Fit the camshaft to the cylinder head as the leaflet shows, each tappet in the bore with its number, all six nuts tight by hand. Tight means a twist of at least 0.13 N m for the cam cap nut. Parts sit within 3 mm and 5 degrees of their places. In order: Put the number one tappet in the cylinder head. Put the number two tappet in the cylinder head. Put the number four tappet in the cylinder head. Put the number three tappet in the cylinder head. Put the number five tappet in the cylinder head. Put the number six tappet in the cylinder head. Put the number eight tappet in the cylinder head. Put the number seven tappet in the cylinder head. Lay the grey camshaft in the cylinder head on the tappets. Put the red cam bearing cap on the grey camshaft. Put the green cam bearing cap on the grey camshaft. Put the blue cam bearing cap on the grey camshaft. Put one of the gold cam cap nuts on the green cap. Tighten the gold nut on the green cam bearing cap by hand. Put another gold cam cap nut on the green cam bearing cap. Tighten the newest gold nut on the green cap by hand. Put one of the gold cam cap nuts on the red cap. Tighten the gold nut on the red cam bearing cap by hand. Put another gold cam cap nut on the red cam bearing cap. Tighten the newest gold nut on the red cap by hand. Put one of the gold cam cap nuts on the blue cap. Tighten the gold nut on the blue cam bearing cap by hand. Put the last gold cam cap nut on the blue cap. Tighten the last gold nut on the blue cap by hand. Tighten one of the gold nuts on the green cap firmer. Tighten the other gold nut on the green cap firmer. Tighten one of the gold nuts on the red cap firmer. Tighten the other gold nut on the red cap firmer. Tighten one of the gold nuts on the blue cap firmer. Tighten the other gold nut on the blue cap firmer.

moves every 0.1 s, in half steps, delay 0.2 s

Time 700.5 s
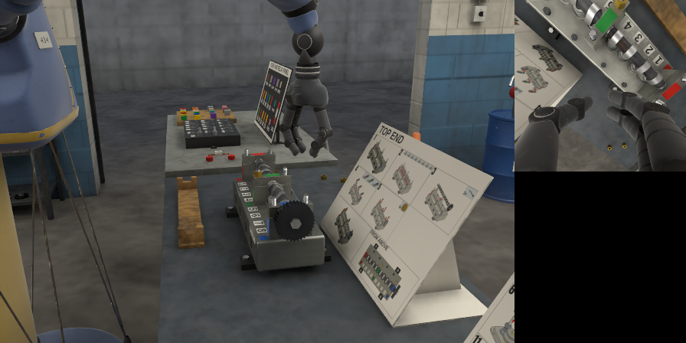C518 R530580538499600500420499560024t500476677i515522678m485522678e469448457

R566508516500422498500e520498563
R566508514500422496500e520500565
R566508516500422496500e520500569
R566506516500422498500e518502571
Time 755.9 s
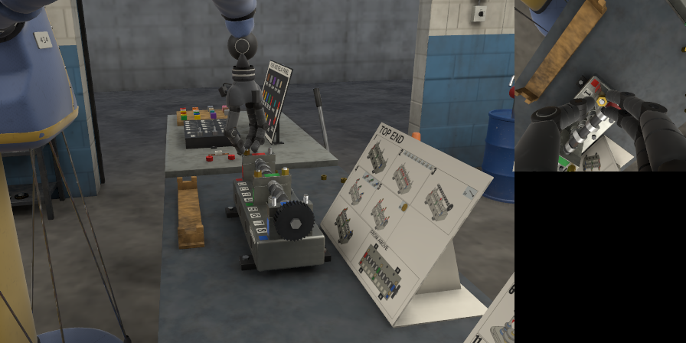C518 R489582555500600500560500580017t500480676i515519678m485519678e471459455

R500498502498402498500
R500496504500402498500
R498498502500402500500e498488506
R500496502498402500500
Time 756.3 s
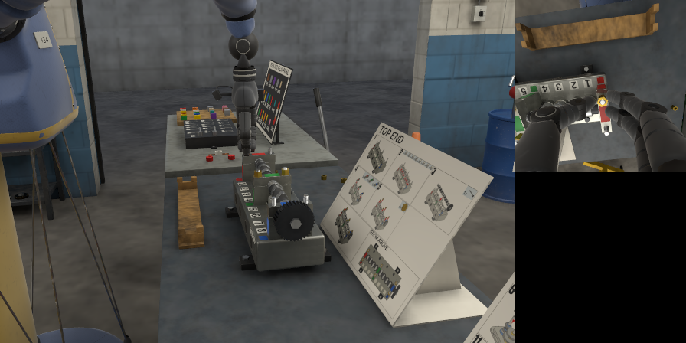C518 R489582555500600500492500600018t500479676i515519678m485520678e470455456

R500496504500400498500e498482512
R498498504500402500500
R498496504500402500500e496480508
R498498504498402498500
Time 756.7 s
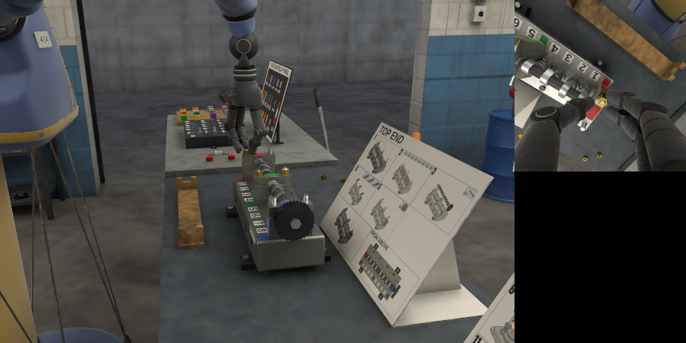C518 R490582555500600500428500569018t500479676i515519678m485520678e470451458

R498496506500402498500
R496498506500402500500e498484510
R498498502500402500500
R498496504500402498500e496478512
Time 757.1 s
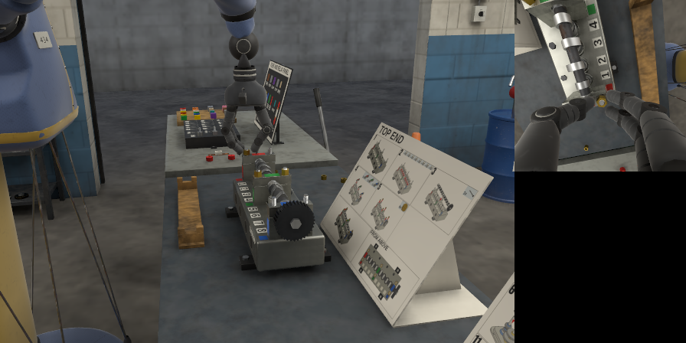C518 R490582556500600500400500505018t500479676i515519678m485520678e470447461

R496498504498402498500
R494496506498402500500
R494498504500402500500e496482510
R496496502500402500500
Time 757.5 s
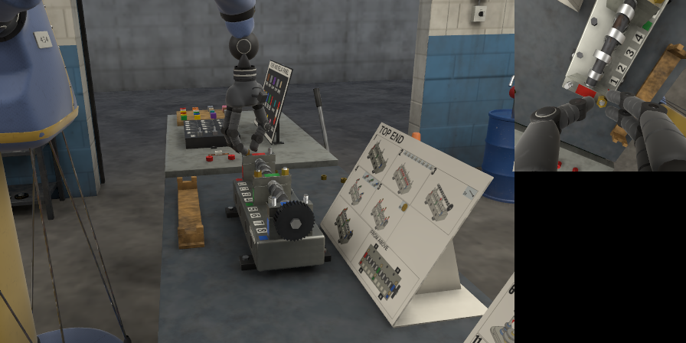C518 R490582556500600500422500437018t500479676i515519678m485520678e469441464

R496496502500402500500
R496496502500402500500e494480512
R496498502500402498500
R494498502500402498500
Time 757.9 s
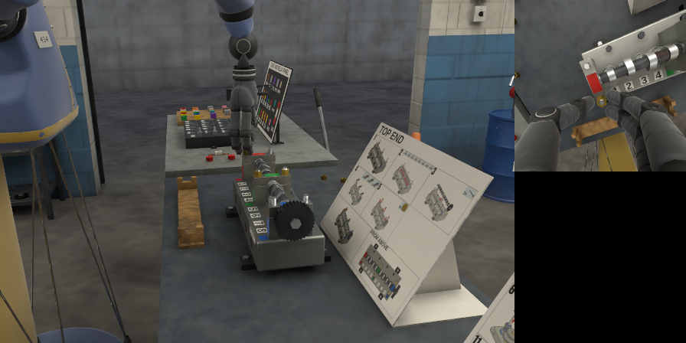C518 R489582556500600500483500401018t500479676i515519678m485520678e468437467

R496496500500402500500e494480514
R496498500498406500500t500503500i500497500m500496500
R496498502500438500500t500505500i500495500m500494500
R496500502500476500500i500495500e506518490
